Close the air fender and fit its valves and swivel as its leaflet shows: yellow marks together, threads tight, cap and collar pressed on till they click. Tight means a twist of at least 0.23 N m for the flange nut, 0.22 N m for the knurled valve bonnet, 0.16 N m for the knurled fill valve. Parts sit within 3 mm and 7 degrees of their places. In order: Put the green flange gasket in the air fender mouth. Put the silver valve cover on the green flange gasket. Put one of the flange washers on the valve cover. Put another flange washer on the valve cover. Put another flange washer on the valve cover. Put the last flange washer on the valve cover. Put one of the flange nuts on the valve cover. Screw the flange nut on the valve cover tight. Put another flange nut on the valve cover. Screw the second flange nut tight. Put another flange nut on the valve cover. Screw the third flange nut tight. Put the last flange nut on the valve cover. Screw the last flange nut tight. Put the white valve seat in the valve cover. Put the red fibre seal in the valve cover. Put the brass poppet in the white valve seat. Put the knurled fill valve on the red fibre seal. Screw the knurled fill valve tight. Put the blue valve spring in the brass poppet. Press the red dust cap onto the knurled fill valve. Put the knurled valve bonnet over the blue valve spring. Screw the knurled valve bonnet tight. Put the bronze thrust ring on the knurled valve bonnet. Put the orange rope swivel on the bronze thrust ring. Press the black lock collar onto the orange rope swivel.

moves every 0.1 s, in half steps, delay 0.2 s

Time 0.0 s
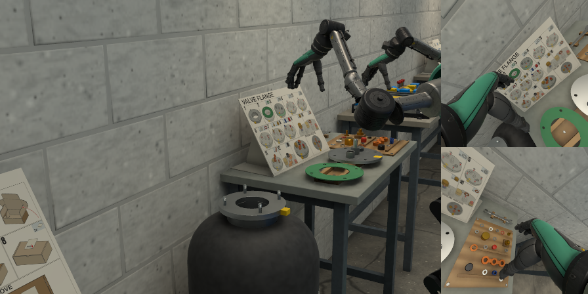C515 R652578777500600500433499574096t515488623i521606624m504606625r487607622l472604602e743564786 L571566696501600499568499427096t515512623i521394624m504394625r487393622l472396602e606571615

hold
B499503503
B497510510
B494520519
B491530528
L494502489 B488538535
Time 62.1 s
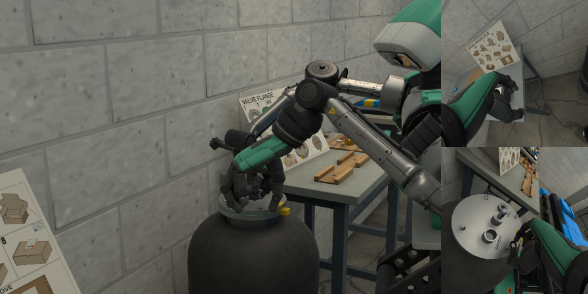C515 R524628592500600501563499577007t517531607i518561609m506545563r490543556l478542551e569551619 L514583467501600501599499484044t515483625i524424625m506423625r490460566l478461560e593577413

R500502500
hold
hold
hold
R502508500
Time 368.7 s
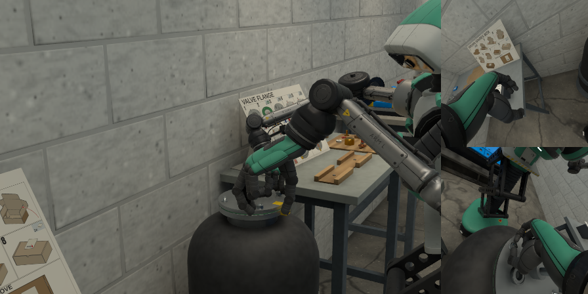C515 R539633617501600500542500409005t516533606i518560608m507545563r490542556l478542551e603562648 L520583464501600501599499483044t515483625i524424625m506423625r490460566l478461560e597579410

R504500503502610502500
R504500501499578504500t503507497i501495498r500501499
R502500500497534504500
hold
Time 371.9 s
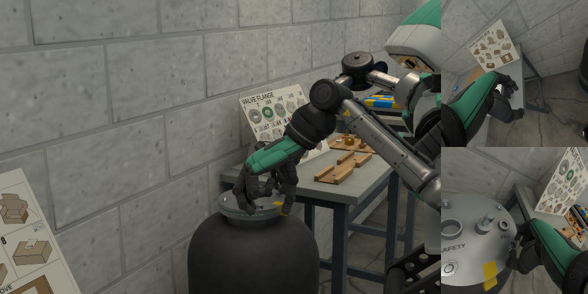C515 R539631617500600500467500594013t517527606i517566608m507544574r490540566l479539560e603547647 L520583464501600501599499483044t515483625i524424625m506423625r490460566l478461560e597579410

R500504502498394502500 Le504494499
R500510502498398500500e596544529
R498504502498404502500e578532520
R501506504498436502500
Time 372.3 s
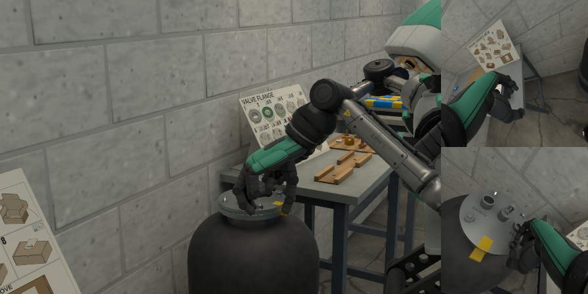C515 R540632617501600500411500545013t517527606i517566608m507544574r490540566l479539560e624554656 L520583464501600501599499483044t515483625i524424625m506423625r490460566l478461560e597579410

R497500504497472504500
hold
hold
Rt500501500i500498499
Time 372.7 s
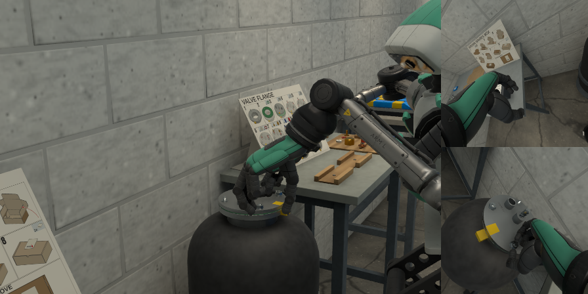C515 R539633617499600500400499499013t517527606i517566608m507544574r490540566l479539560e634558659 L520583464501600501599499483044t515483625i524424625m506423625r490460566l478461560e597579410

Rt500505500i500494499
hold
Ri500495500
Ri500501500
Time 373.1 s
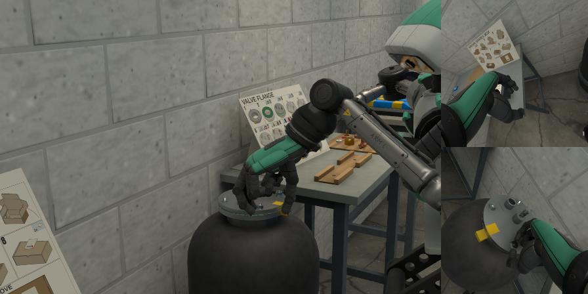C515 R539633617499600500400499499009t517530606i518563608m507544574r490540566l479539560e634559659 L520583464501600501599499483044t515483625i524424625m506423625r490460566l478461560e597579410

Rt500501500i500501500
Rt500502500
Rt500503500
Rt500503500
Rt500503500
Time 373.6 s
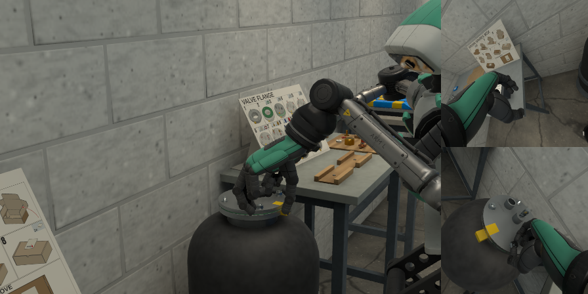C515 R539633617499600500400499499005t517534606i518563608m507544574r490540566l479539560e634559659 L520583464501600501599499483044t515483625i524424625m506423625r490460566l478461560e597579410

Rt500498500i500499500
Rt501500499i501496499m500500499r500500499l500500499
R500500500500502500500t501501498i501496498m500500497r500500497l501500497
R500500500500536498500t501503498i501495498e486510499
R502500500500578498500t500504499m500500497r500500497
R502500500500606500500t500504498i500494497m500500497r500500497l500500498
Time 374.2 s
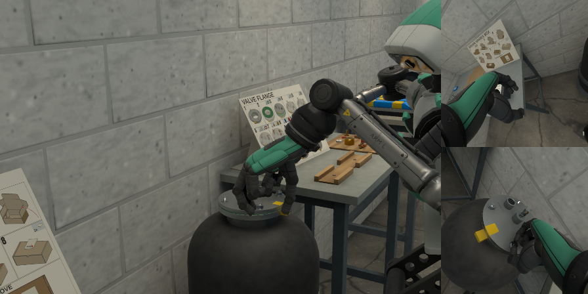C515 R539633617499600500400499502004t518534606i518562608m507544572r490540564l479539558e634559659 L520583464501600501599499483044t515483625i524424625m506423625r490460566l478461560e597579410

R500500500502614500500t500505498i501494497m500500497l500500498
R500500500502614500500m500500497r500500497l501501498
R500500500502614500500m500500497r500500497l501501498e392494456
R500500500502614498500m500500497l500501498
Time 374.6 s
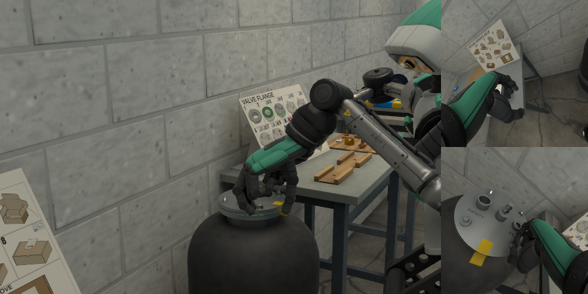C515 R539633617499600499427500568004t518534606i518562608m507544569r490540561l479539555e621560656 L520583464501600501599499483044t515483625i524424625m506423625r490460566l478461560e597579410

R500500500502614498500m500500497r500501497l500500498
R502500500502614498500e421494446
R502500500500614498500t500506497m500501498l500501498e428462441
R502500502500614498500e442462446
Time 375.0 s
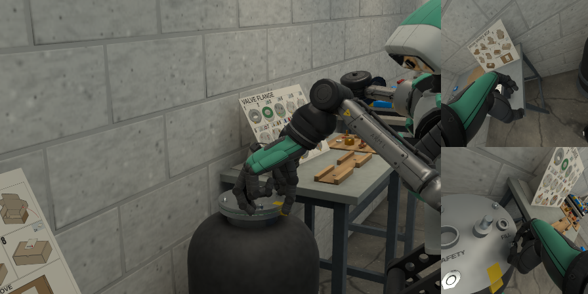C515 R539633617499600500499500600004t518534606i519562607m507544565r490541558l479540553e602561648 L520583464501600501599499483044t515483625i524424625m506423625r490460566l478461560e597579410

R502500502502612498500i500495498m500501498r500501499e456478455
R502500502502612498500
R502500502500614500500e486518487
R502500502498614500500r499501499
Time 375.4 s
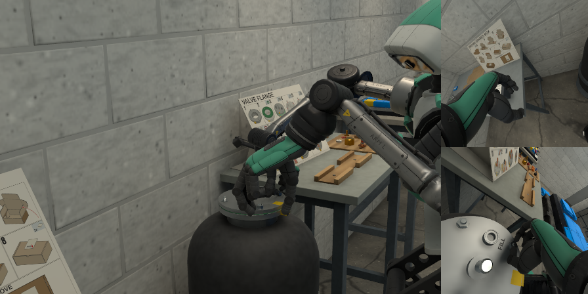C515 R539633617500600501571499570005t518533606i518561607m507545563r490541557l478541551e589555637 L520583464501600501599499483044t515483625i524424625m506423625r490460566l478461560e597579410

R502500502500612500500
R502500502500612500500
R502500502500614500500
R502500502498614502500e543508541
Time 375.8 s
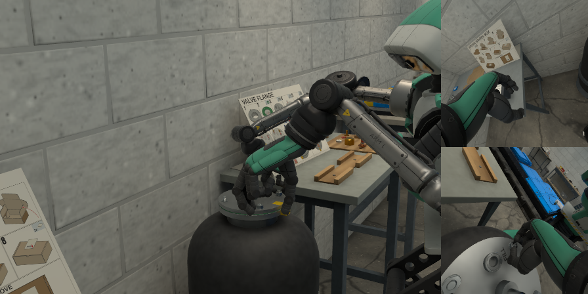C515 R539633617501600501600499497005t517533606i518561607m507545562r490542556l478541551e587560636 L520583464501600501599499483044t515483625i524424625m506423625r490460566l478461560e597579410

R504500503500614502500
R504500503500614502500
R504500503500614502500
R502500502500612502500t503508496r500501500
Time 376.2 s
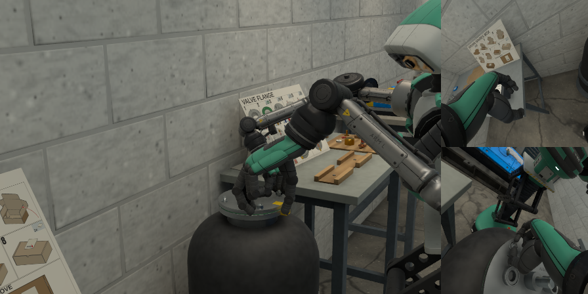C515 R539633617501600501567500426005t516533606i518561607m507545562r490542556l478541551e595562643 L520583464501600501599499483044t515483625i524424625m506423625r490460566l478461560e597578410

R504500503500612502500
R504500503500614502500
R504500501500612502500
R502500498497578504500
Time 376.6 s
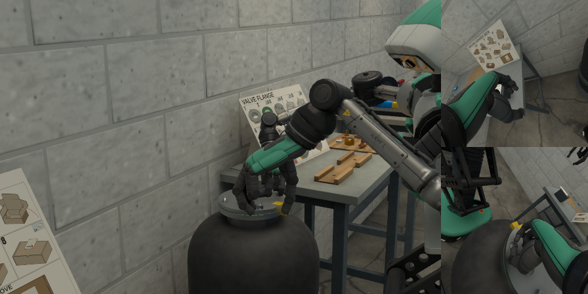C515 R539633617501600501493501400005t517533606i518561608m507545562r490543556l478541551e612562653 L520583464501600501599499483044t515483625i524424625m506423625r490460566l478461560e597579410

R502500498497534504500
hold
hold
R500500498500494502500t501505498i501495498
